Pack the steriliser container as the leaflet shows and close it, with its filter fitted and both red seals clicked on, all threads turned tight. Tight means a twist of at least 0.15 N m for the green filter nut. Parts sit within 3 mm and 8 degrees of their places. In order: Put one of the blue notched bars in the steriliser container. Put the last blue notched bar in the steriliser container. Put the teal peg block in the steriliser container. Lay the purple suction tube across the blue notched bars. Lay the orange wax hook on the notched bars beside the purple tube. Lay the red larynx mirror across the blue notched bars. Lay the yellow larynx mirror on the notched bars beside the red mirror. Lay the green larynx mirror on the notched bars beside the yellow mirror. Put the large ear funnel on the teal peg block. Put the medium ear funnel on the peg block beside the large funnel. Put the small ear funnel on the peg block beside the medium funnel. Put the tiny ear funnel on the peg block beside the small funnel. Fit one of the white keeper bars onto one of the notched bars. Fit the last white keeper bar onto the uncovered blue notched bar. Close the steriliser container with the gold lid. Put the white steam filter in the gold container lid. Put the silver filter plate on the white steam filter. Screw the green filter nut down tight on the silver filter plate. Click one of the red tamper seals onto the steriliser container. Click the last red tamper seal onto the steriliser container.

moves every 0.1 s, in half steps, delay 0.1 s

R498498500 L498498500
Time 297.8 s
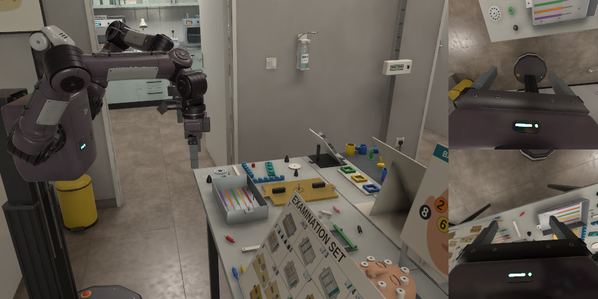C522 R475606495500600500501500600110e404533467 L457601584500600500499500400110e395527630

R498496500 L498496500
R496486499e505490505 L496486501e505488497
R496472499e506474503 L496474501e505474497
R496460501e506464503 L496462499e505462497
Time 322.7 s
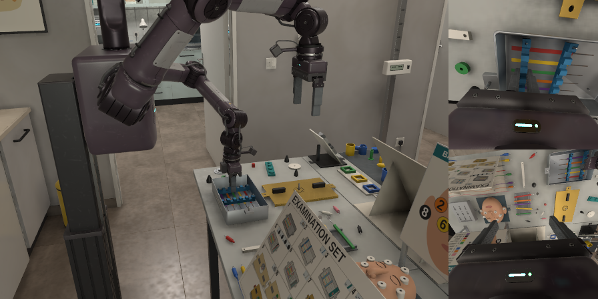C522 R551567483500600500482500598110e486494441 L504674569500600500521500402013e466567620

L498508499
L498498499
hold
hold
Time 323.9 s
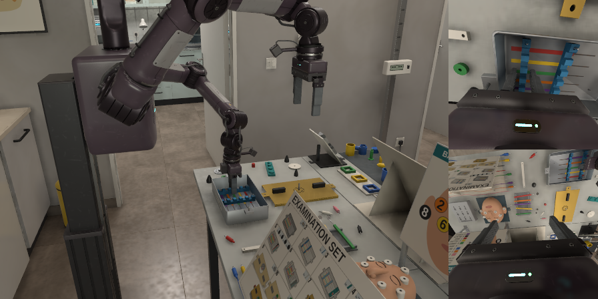C522 R551567483500600500482500598110e486494441 L504674569500600500521500402028e466567620

hold
L496494499
L496478499
L498456499
L500424500
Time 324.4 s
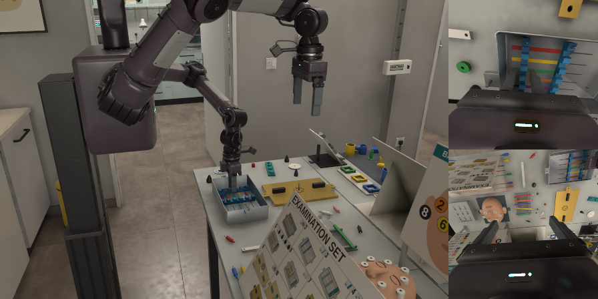C522 R551567483500600500482500598110e486494441 L504669569500600500521500402028e465565622

L502402505500504500508
L518410520500522500500e495450513
L535436542501544503500e502448505
L560472567501568503500e504462500
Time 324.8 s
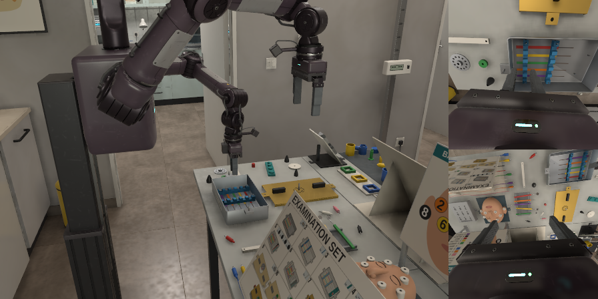C522 R551567483500600500482500598110e487494441 L508651573500600500504500400029e463554625

L576498584500586500500e511476494
L582508591500594500500e521478485
L582508591500596500500
L582508591500598500500
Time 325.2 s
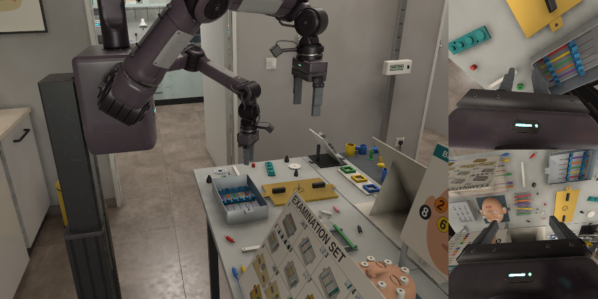C522 R551567483500600500482500598110e487494441 L526652593499600500440499420036e466549623

L580508590501598498500
L579510589501596498500
L574514583500590500500
L556520559501566498500
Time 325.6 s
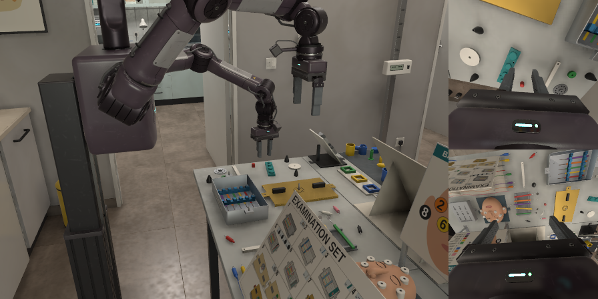C522 R551567483500600500482500598110e486494441 L543655613499600499402499478036e477551612

L534522535501540498500
L511522515501518498500
L499518502
hold
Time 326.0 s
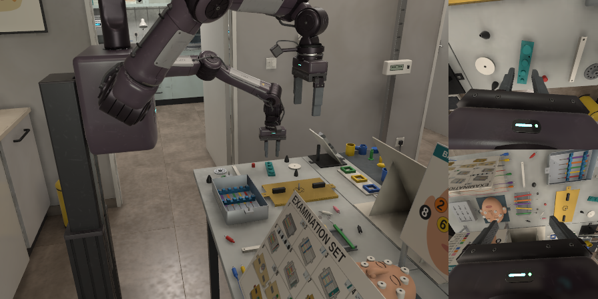C522 R551567483500600500482500598110e486494441 L549660618500600500400500497036e481556605

Le507520488
hold
hold
L497498497
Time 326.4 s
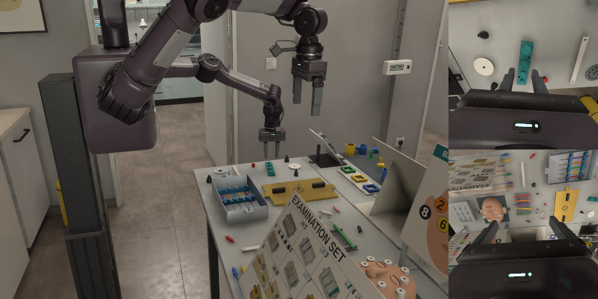C522 R551567483500600500482500598110e486494441 L549660618500600500400500497036e481557605

L495502496
L491516496500504500500
L489532496500508500500
L491542496500508500500
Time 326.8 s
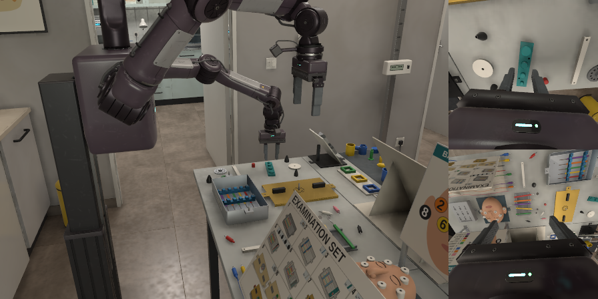C522 R551567483500600500482500598110e486494441 L548664617500600500400500500036e481560604

L493542497
L494534498
L494522498
L494512498
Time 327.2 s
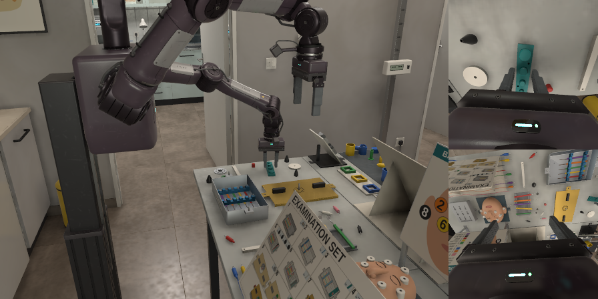C522 R551567483500600500482500598110e486494441 L548672617499600499400499501036e482567599

L494504500
hold
L493498497
L494498498502500501464
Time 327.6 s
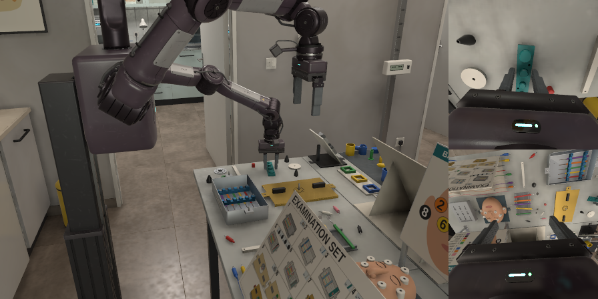C522 R551567483500600500482500598110e486494441 L548673617500600500400500501036e482568598

hold
hold
hold
hold
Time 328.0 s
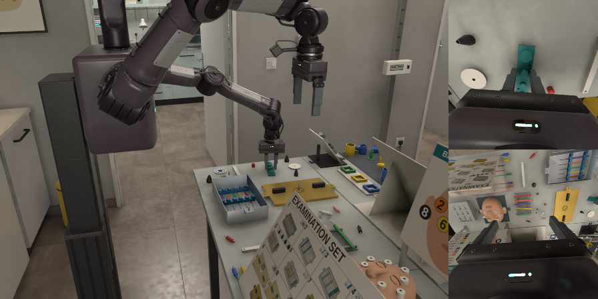C522 R551567483500600500482500598110e486494441 L548673617499600500400499501020e482568597

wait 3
L493496497
hold
L492478499
L492448499
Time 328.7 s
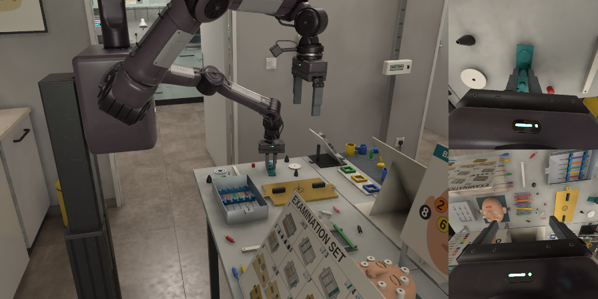C522 R551567483500600500482500598110e486494441 L548672617499600500400499501019e482567599

L491420494
L489404485
L486418460500484500500
L482446426499462502500
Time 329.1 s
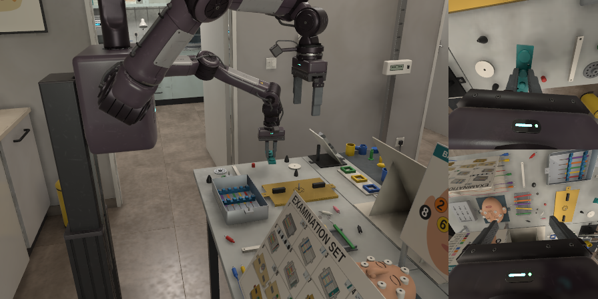C522 R551567483500600500482500598110e486494441 L547654614500600500400500496019e478553610

L480470399499450502500
L479482386500444500500
L476488381499444502500
L476488381497444501500
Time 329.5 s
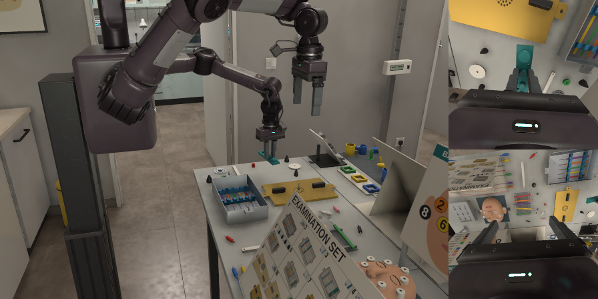C522 R551567483500600500482500598110e486494441 L543650590499600500410500457019e477552611

L476488381498444499500e522504472
L478488382500444500500e530486456
L480488398499450502500e531490454
L483490418499460502500e520492461
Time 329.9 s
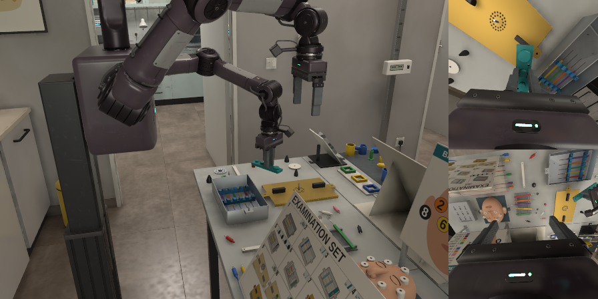C522 R551566483500600500482500598110e486494441 L538647565499600500434499425019e482551604

L487494445500474500500e518496471
L493496469500484500500e511492477
L494498487498492499500
hold
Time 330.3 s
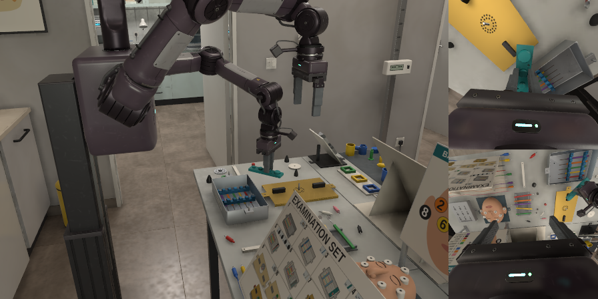C522 R551567482500600500481500598110e486494441 L537647557499600499445499416019e484550601

hold
hold
hold
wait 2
L496500500
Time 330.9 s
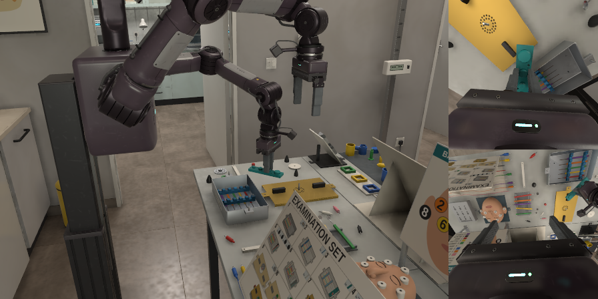C522 R551567483500600500482500598110e486494441 L537647557500600499445499416019e484550601

hold
hold
hold
B500498503
B499492511
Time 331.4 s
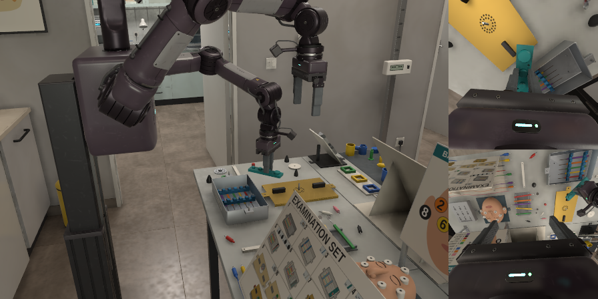C522 R551567483500600500481500598110e486494441 L537647557500600499445499416019e483550601

B497484523
B496476534
B496468544
B496462553
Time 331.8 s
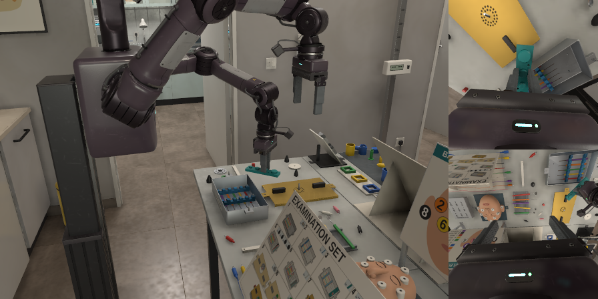C522 R553567487500600500474500596110e493494439 L533647559500600499452499412019e474550598

B495457561
B495452568
B495449573
B495447576
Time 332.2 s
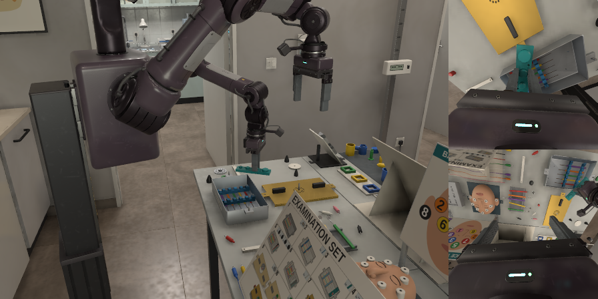C522 R557567494500600500455500590110e508494437 L523647562500600499470499405019e457550588

B495446577
B495446576
B494447574
B494450571
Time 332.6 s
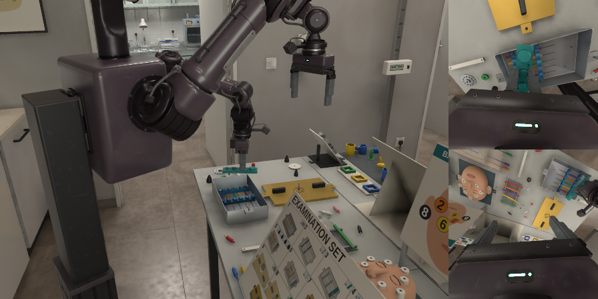C522 R559567505500600500436500577110e525494438 L511647563500600499493499400019e441550573

B495454566
B496459559
B496465550
B496471541
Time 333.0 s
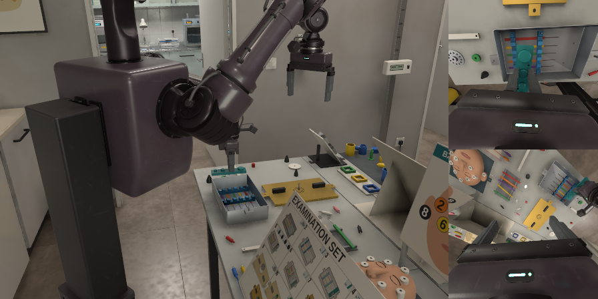C522 R560567514500600500422500563110e538494442 L500647562500600499512499401019e430550559

B497479531
B498487520
B499494508
hold
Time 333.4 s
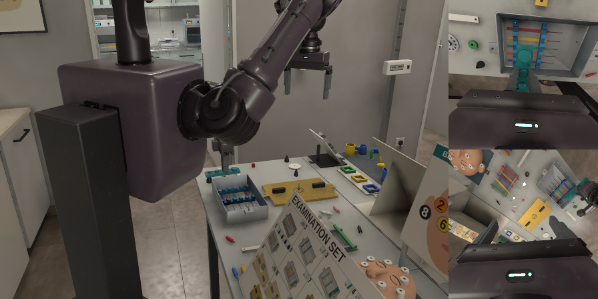C522 R559567518500600500417500556110e542494443 L496647560500600499520499402019e427550554

hold
hold
hold
hold
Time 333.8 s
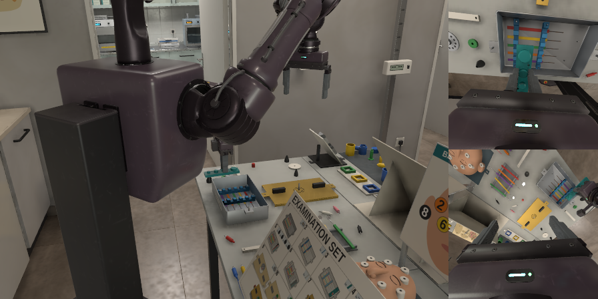C522 R559567519500600500417500556110e542494443 L496647561501600499520499402019e427550554

R506526482
R513554468
R522580456
R528594449e550538465 L501498493
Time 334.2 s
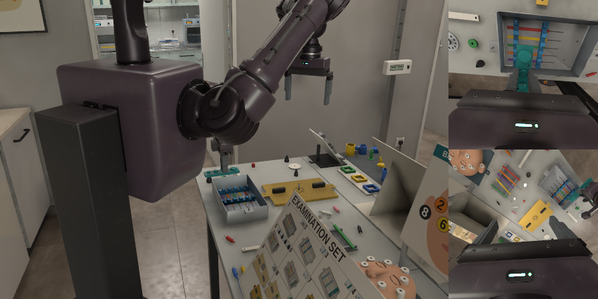C522 R561575514500600500417500556110e550499438 L496647561501600499520499402019e427550554

R527602445 L512502473
R527602445e553558466 L525506446
R527602445e556570467 L538508421
R528600444e549572468 L549510405501502502500
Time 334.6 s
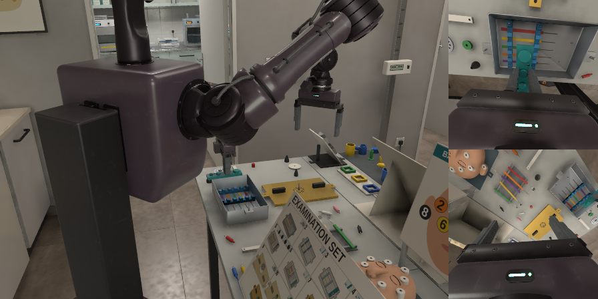C522 R567598503500600500417500556110e561511429 L500648553501600499521499402019e432551552

R528600444e542576467 L552512397
R527602445e538582466 L549512401
R525600446502500499500e531580465 L539510418e557500465
R524596449e523574466 L527508441e546492470
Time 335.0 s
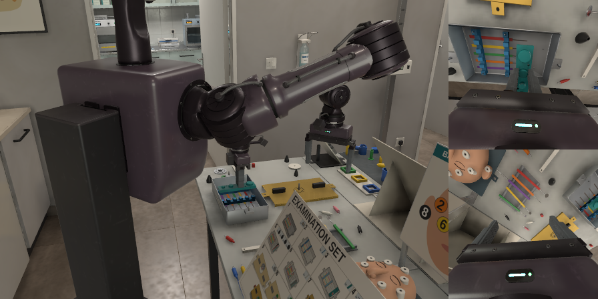C522 R574621491500600500417500556110e570528419 L512651531499600499520499402019e446554545

R519580457e516564476 L513506468e528500484
R513560468e509546485 L503508488
R507536482 L498504496
R502518490 L496500500500502500500
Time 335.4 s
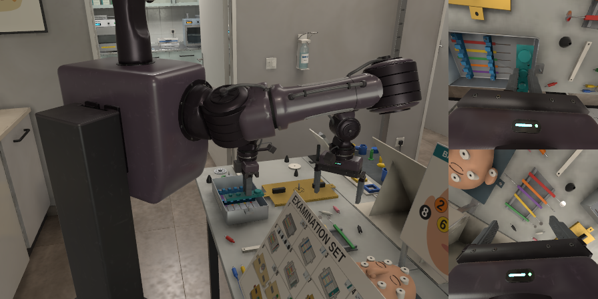C522 R579637482500600500417500556110e572538414 L515653525500600499520499402019e449554542

R500506496
R498500496
hold
hold
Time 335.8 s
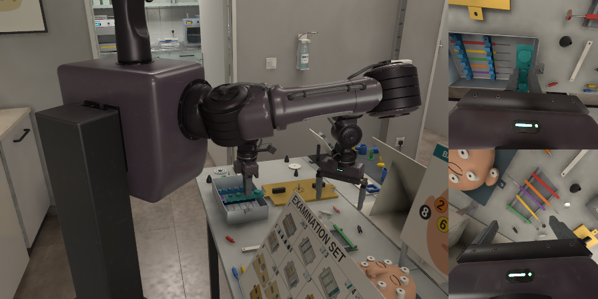C522 R579639481500600500417500556110e572539414 L515653525500600499519499402019e450554542

hold
hold
R494496501 L496498500
L494498501
hold
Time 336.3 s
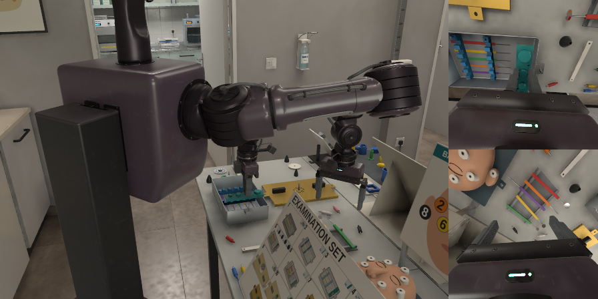C522 R579639482500600500417500556110e572539414 L515653525499600499519499402019e449554543

R496496500
hold
hold
L501510497500498500500
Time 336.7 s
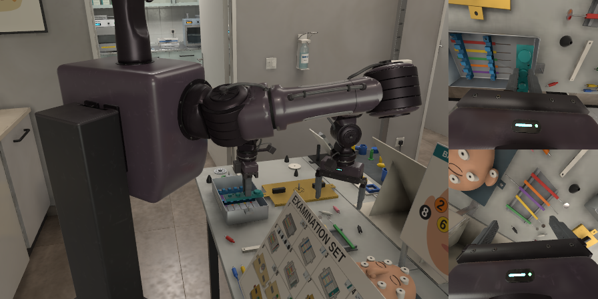C522 R579638482500600500417500556110e572539414 L515653525499600499519499402019e449554543

L505522496499498498500
L503532497
L500538500
L497542499
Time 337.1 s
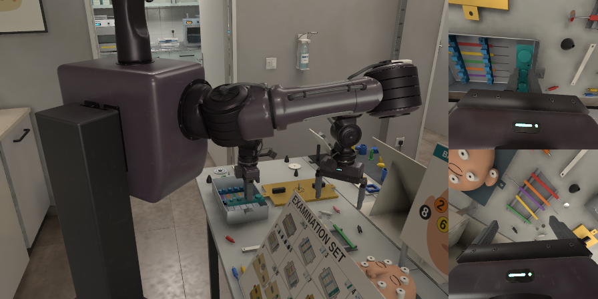C522 R579638482500600500417500556110e572539414 L516660525500600499520499402019e451558541

L496540500
L496532500
L497524499
L497514499
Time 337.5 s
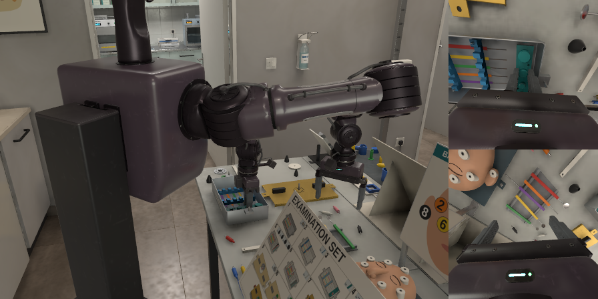C522 R579638482500600500417500556110e572539414 L516668525500600499520499402019e452563539

L497506499
L497502499
hold
hold
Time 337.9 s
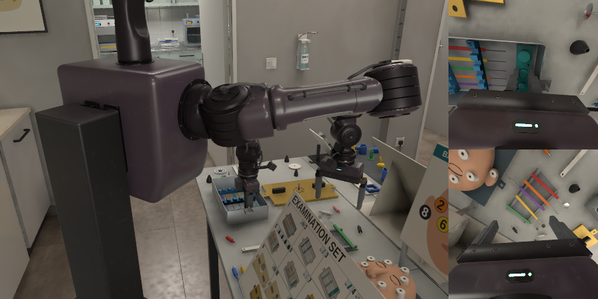C522 R579638482500600500417500556110e572539414 L516669525500600499520499402019e452564539

hold
L496498500
L494500501
L496502502
L496506500
L497508499
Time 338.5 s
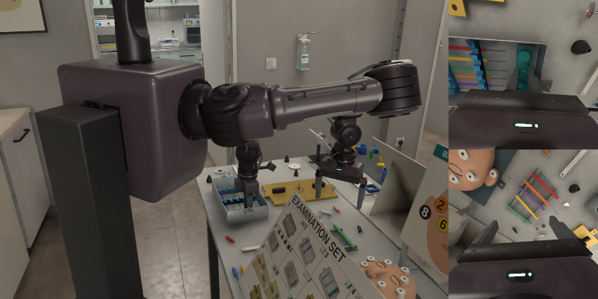C522 R579638482500600500417500556110e572539414 L516670525500600499520499402019e452564539

L497510499
L497510499
L496510500
L496508500
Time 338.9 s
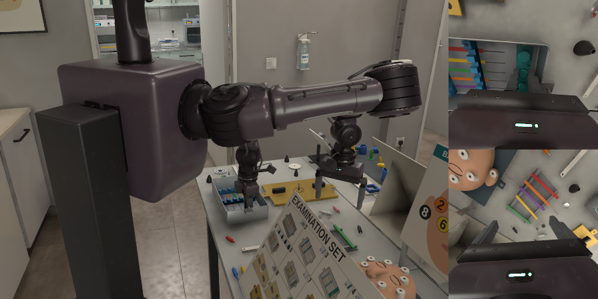C522 R579638482500600500417500556110e572539414 L516672525500600499520499402019e452566538

hold
L496498500
hold
hold
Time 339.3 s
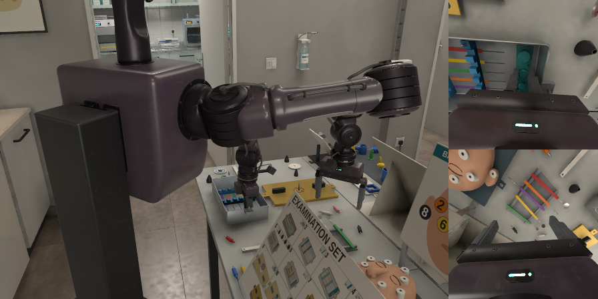C522 R579638482500600500417500556110e572539414 L516672525500600499520499402019e452566538

hold
hold
hold
L497498499501500502510
L496498500501500502505
